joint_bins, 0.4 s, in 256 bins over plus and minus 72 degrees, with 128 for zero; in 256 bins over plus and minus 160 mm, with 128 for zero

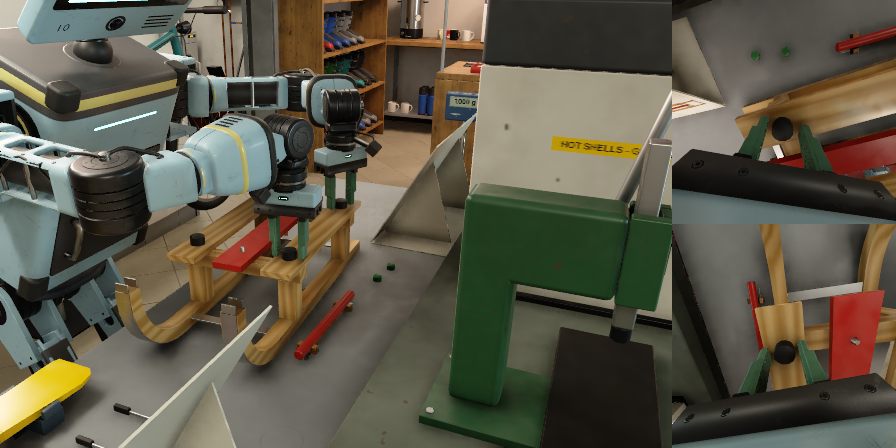R joints 109 13 -84 86 -93 95 154, 503 -14 981, 0 0 -100, -99 -15 0, 38. L joints 109 52 -83 106 89 -94 -153, 486 263 980, 0 0 -100, -46 -89 0, 43. Torso joints 442. Base. Camera 972 -900 1436, -36 85 -38, 92 40 1

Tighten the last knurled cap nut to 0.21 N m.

129 128 127 128 129 127 44 100 128 128 128 128 128 127 213 101 128 128 128 128
